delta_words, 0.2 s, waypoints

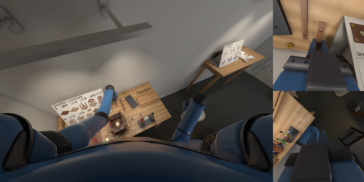R 393 708 269, 6 99 9, 98 -3 -22, 18. L -240 902 454, 0 100 0, -92 0 -40, 19. Base. Camera 965, 0 84 54, 100 0 0

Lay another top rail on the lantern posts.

R right 0 L up 2 close 19
